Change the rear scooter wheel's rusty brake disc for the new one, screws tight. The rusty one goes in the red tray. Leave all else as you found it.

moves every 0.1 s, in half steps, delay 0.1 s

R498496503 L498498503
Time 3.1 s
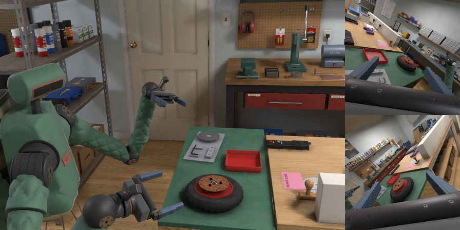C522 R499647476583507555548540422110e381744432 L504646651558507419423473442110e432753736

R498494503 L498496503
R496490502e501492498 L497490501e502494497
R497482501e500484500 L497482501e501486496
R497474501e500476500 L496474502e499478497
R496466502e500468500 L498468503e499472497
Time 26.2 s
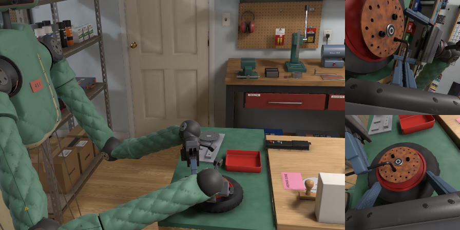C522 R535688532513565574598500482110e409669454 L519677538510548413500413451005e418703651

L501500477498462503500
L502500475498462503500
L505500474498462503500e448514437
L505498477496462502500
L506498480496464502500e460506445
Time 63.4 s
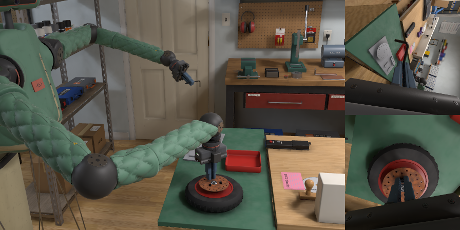C522 R535684550501600500584499554008e448622456 L526641714558548434525413458004e378581792

R499496497500390500500
R499496497500392500500
R499496497498392499500
R499496497498388499500
R499496497498394499500
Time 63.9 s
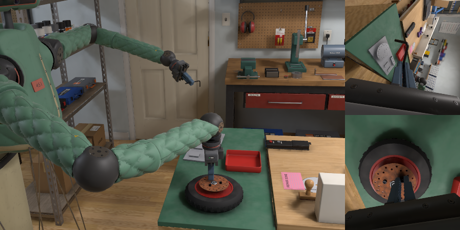C522 R535684550500600500485500599008e450615455 L526641714558548434525413458004e378582792

R499496497500432500500
R499496497500474500500
hold
hold
R498496499499502497510
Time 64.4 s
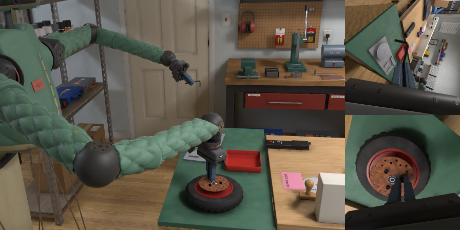C522 R535684550500600500446500584008e451613455 L526641714558548434525413458004e378582792

R498496499499502497506
hold
hold
R497498498500506500500
R497498498500540500500
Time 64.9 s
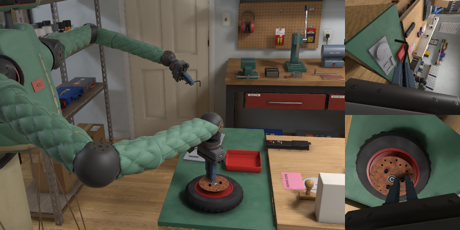C522 R535684550501600500447500585014e451613455 L527641714558548434525413458004e378581792

R497498498500580500500
R498498499502600501500
R499496497503606499500
R498496499501606498500
R497498498500604500500
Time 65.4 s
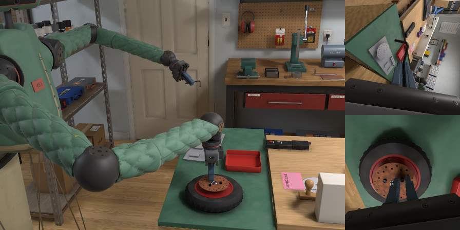C522 R535684549500600500525499597014e449618455 L527641714558548434525413458004e378581792

R497498498500604500500
R498498499500608500500
R498496499500606500500
R498496499500604500500
R496498499500604500500
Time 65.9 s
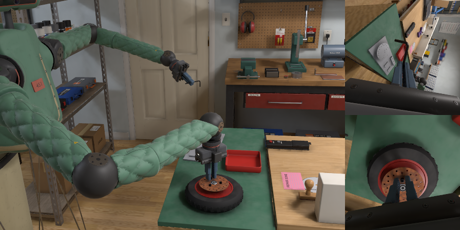C522 R535684549500600500591500541014e448622456 L526641714558548434525413458004e378581792

R497498498501604498500
R497498498501608498500
R498498499500606500500e498536521
R498498499500606500500
R497498498500604500500
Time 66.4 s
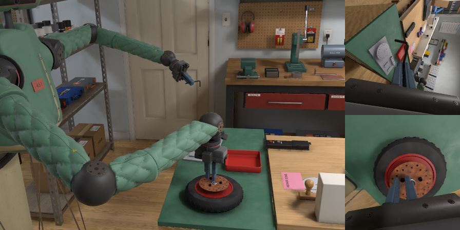C522 R535684550500600500578500437014e446631459 L526640714558548434525413458004e378582792

R497498498500604500500
R498498499500604500500
R498498499501604498500
R498498499500606500500
R498496499500606500500
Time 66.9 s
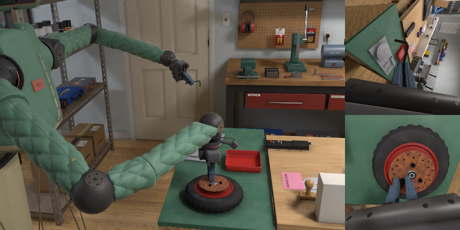C522 R535684550500600500500500400014e444637460 L526641714558548434525413458004e378582792

R497496498500606500500
R497498498500606500500
R498498499500606500500
R498498499500604500500
R498498499500600500500
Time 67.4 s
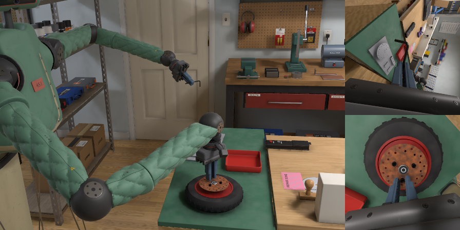C522 R535684550500600500416500446014e442646464 L526641714558548434525413458004e378582792

R497498498500566500500
R497496498500526500500
hold
R498498499500500500486
hold
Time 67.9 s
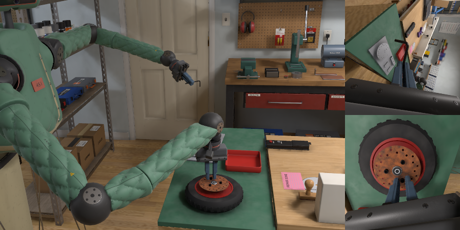C522 R535684550500600500400500493014e440651467 L526641714558548434525413458004e378582792

hold
hold
R497498498501494498500
R497498498501458498500
R497498498500418500500
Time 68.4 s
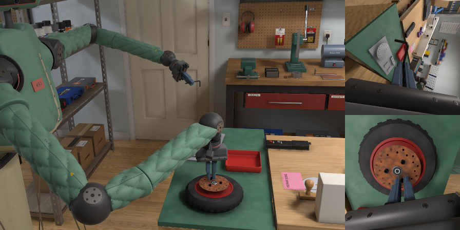C522 R535684550500600501400500491008e440651467 L526641714558548434525413458004e378582792

R497498498498398499500
R497498498498396499500
R497498498500396500500e517472497
R497498498500394500500
R497498498500394500500
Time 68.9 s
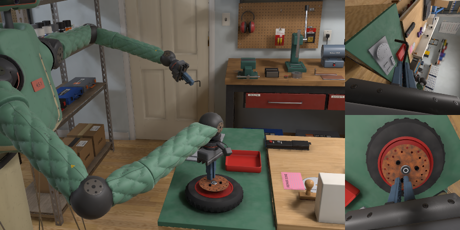C522 R535684550500600501453501412008e443640462 L526641714558548434525413458004e378582792

R497498498500396500500
R497498498498394499500
R497498498498394499500
R497498498500394500500
R497498498500394500500
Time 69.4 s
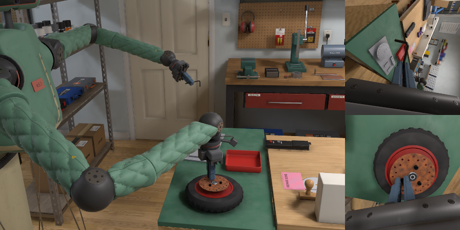C522 R535684550501600500549500413008e446632458 L526641714558548434525413458004e378582792

R497498498500394500500
R497498498500394500500
R497498498498394499500
R497498498498396499500
R497498498499394502500
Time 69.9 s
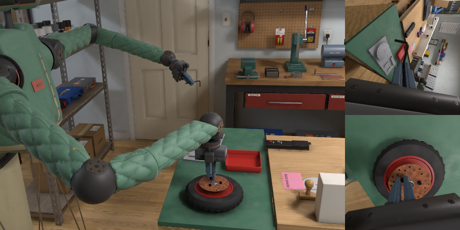C522 R535684550501600500599499484008e447626457 L526641714558548434525413458004e378582792

R497498498499394502500
R497498498500394500500
R498498499500396500500
R499496497500396500500
R499496497500394500500
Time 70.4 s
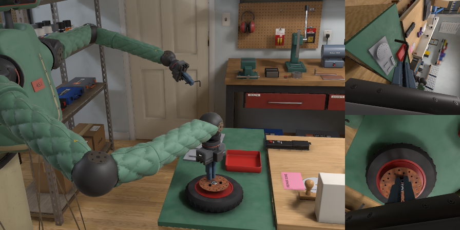C522 R535684550500600500560500580008e449618456 L526640714558548434525413458004e378582792

R498496499500394500500
R497494498498392499500
R497494498501392498500
R498494499500402500500
R498494499500434500500
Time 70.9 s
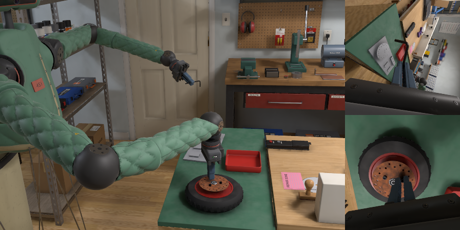C522 R535684550500600500474500597008e450614455 L527641714558548434525413458004e378581792

R497496498500474500500
hold
hold
R498490499
R498482499
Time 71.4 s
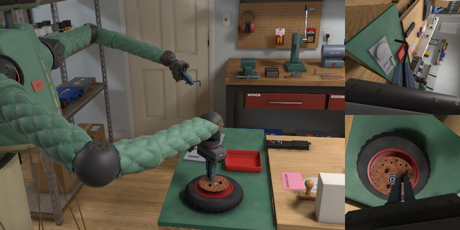C522 R535683550500600500446500584008e450612455 L526641714558548434525413458004e378581792

R498474499
R497466501500504500500
R499460519500518500500
R502458544500530500500
R503464572500536500500
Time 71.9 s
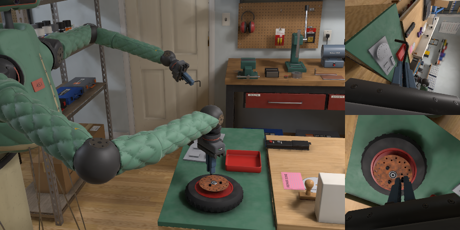C522 R535676551500600500451500587008e452610455 L526640714558548434525413458004e378581792

R504476592500538500500
R505486601500538500500
R505492601501538498500
R503498600501538498500
R503504600501538498500
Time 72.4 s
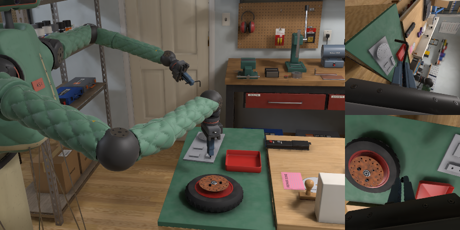C522 R537671576500600500485500599008e463611472 L527641714558548434525413458004e378581792

R503510600501538498500
R504516599500540500500
R504524599500540500500
R505530594501538498500
R504538584501538498500e515542594
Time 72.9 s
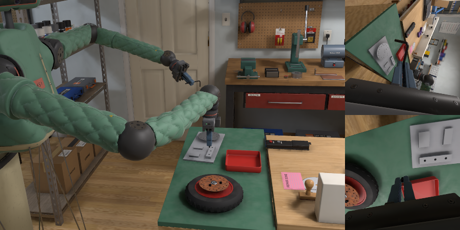C522 R538675604500600499522501598008e472616495 L526641714558548434525413458004e378581792

R502544569501538498500
R500548548501536498500
R499546531501538498500
R500538514501538498500
R498524506501534498500
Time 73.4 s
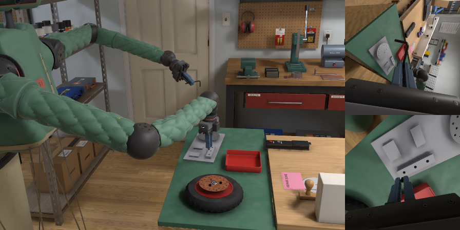C522 R539689621501600500559500581008e473626513 L526641714558548434525413458004e378581792

R497512501500522500500
hold
hold
hold
hold
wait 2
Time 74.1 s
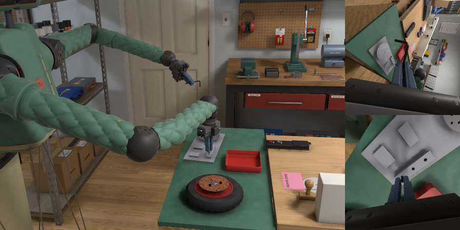C522 R539692622501600500569500573008e473628514 L526641714558548434525413458004e378581792

R499496497
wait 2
R497496498
hold
R497498498
R497500498502500501500
R495504497
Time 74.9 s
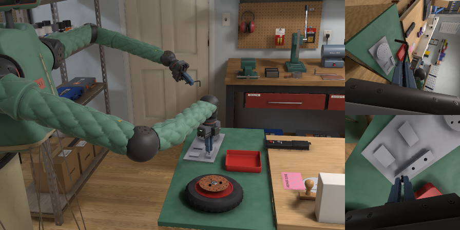C522 R539692622500600500569500573008e472628514 L526641714558548434525413458004e378581792

R497506498
R497508498
R497510498
R497508498
R498504499 L483494503
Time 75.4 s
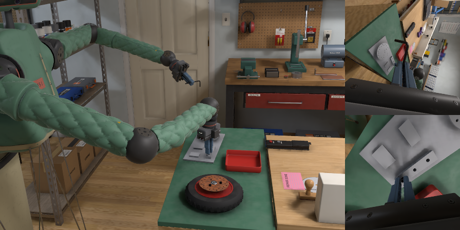C522 R539695622500600500569500573008e472629514 L526641714558548434525413458004e378581792

R498502499
hold
hold
L485492504
hold
hold
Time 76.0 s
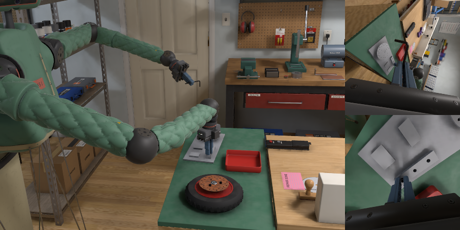C522 R539696622500600500569500573008e472630514 L526641714558548434525413458004e379579792

R497498498500500500510
R497498498500500500507
hold
R498496499
R498492499
R498482499
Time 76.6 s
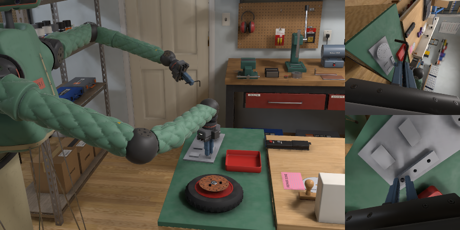C522 R539696622500600500569500573015e472630514 L526640714558548434525413458004e379579792

R497470493501510498500
R497460486501524498500
R496452466500534500500
R492446440499538502500
R491448420500538500500
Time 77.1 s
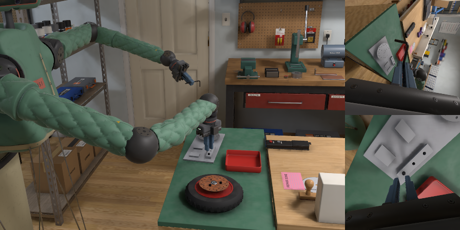C522 R539688618500600500579500561015e472627509 L526641714558548434525413458004e379579792

R491454405500540500500e481498435
R489464401502538501500e477504434
R489470401502538501500
R488474399500538500500
R489478397499538502500
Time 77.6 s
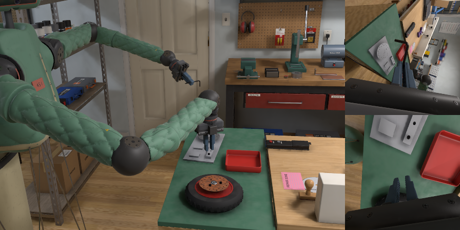C522 R537677594500600501596499528015e466626488 L526640714558548434525413458004e378579792

R490484395499538502500
R490488395500538500500
R488494396500538500500
R489498394499538502500
R490502400499538502500
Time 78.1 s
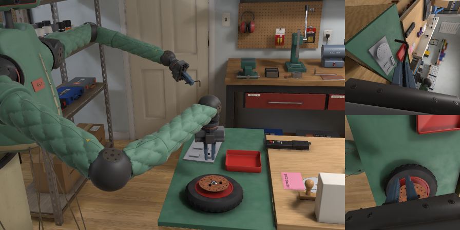C522 R535674565500600501600500492015e454625466 L526640714558548434525413458004e378580792

R491510405500538500500
R491518420500536500500
R493524435500538500500
R495526456500538500500
R497526476500538500500
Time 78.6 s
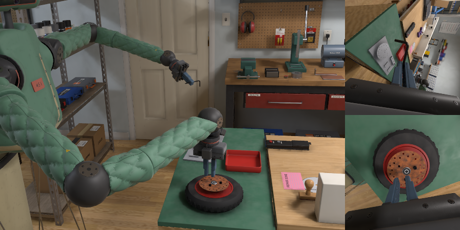C522 R533679541500600501589500454015e442627451 L526640714558548434525413458004e378580792

R497518491500530500500
R498506496500514500500
hold
hold
hold
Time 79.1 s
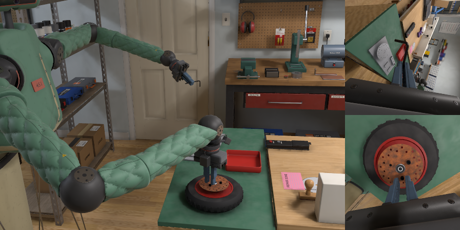C522 R533682539500600501580500439015e441629451 L526640714558548434525413458004e378580792

hold
hold
R497498501
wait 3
R497504498
R497510498498500499500
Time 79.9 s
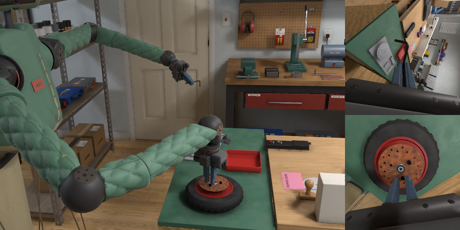C522 R533682539500600501580500440015e441629451 L526640714558548434525413458004e378580792

R497508498 L484494502
R498504499
R498502499
hold
R497498498500500500485
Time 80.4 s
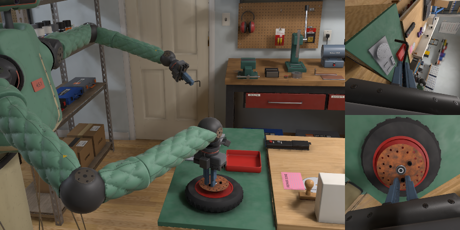C522 R533685539500600500580500440015e441630451 L526641714558548434525413458004e378580792

hold
hold
R497498498
R497498498500494500500
R497498498500456500500
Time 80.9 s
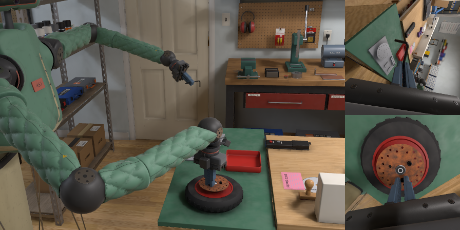C522 R533685539500600500581500441009e441629451 L526641714558548434525413458004e378580792

R497498498500414500500
R497498498500396500500
R497498498500394500500
R497498498500392500500
R497498498500392500500
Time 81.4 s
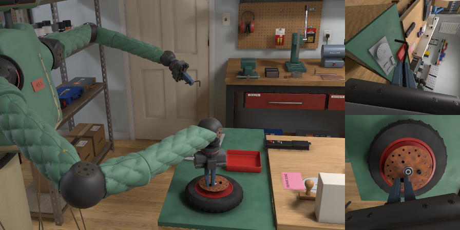C522 R533685539501600500596499528009e442623450 L526641714558548434525413458004e378580792

R497498498500392500500
R497498498498392499500
R497498498498392499500
R497498498499394502500
R497498498499394502500
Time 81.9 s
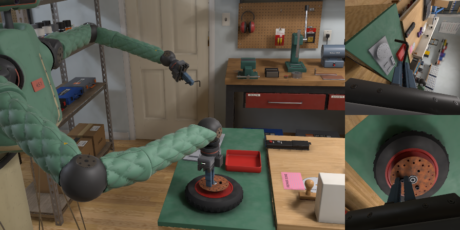C522 R533685539501600500537499593009e443619449 L526641714558548434525413458004e378580792

R498498499500392500500
R497498498500392500500
R497498498500402500500
R497498498500440500500
R497498498500476500500
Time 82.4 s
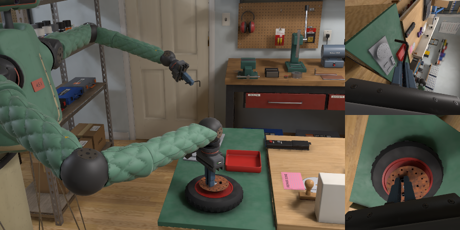C522 R533685539500600500446500584009e444614448 L526641714558548434525413458004e378580792

hold
hold
R498498499500502500510
R498498499500502500506
hold
hold
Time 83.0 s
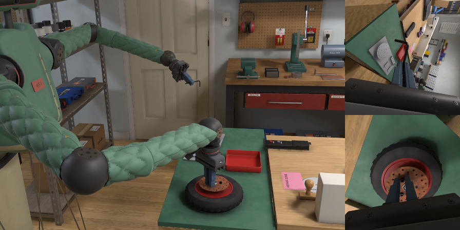C522 R533685539500600500443500582019e444614448 L526641714558548434525413458004e378580792

R497498498500508500500
R497498498500546500500
R498496499500588500500
R498496499500608500500
R497498498500608500500
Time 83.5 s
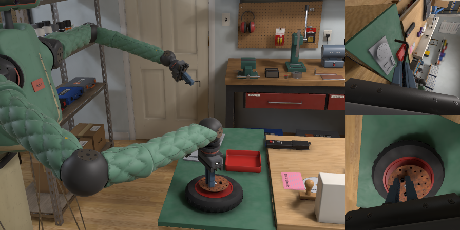C522 R533685539500600500474500597015e444615449 L526641714558548434525413458004e378580792

R497498498501612498500
R498498499501610498500
R498498499500608500500
R498498499500610500500
R497498498500610500500
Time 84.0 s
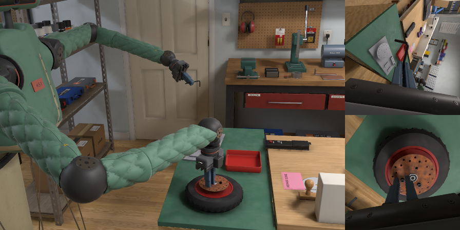C522 R533685539500600500577500564015e443622450 L526641714558548434525413458004e378580792

R497496498500610500500
R498498499501608498500
R498498499501610498500
R497498498500612500500
R497498498500610500500
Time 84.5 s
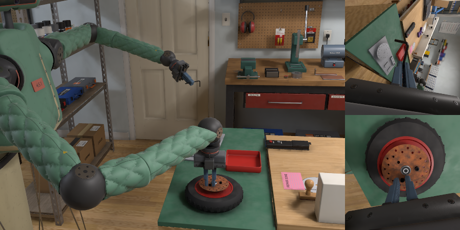C522 R533685539500600500597500475015e441627450 L526641714558548434525413458004e378580792

R498496499500610500500
R498498499500610500500
R498498499500612500500e500538522
R497498498500610500500
R497498498501612498500
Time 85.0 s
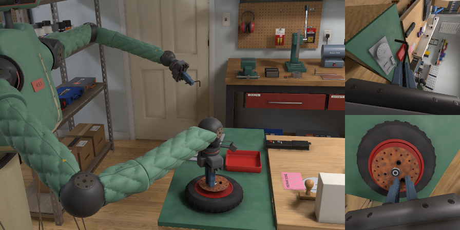C522 R533685539500600500518500402015e439637453 L526641714558548434525413458004e378580792

R498498499500612500500
R498498499500610500500
R498498499500610500500 L486494503
R497498498500610500500
R496498499500610500500
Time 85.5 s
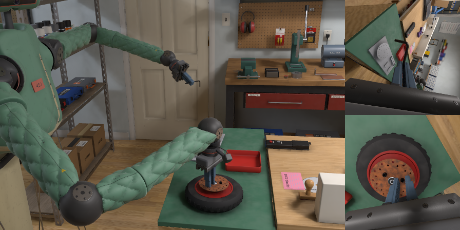C522 R533685539500600500430500428015e437643456 L526640714558548434525413458004e378581792

R498498499500612500500
R499496497500612500500e497544537
R497498498500610500500
R496498499500602500500
R498498499500562500500
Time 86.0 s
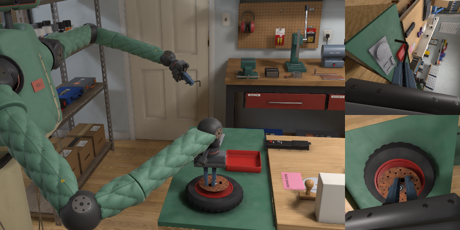C522 R533685539500600501406500533015e433656464 L526641714558548434525413458004e378581792

R498498499500524500500
hold
R498498496500500500485
hold
R498496499
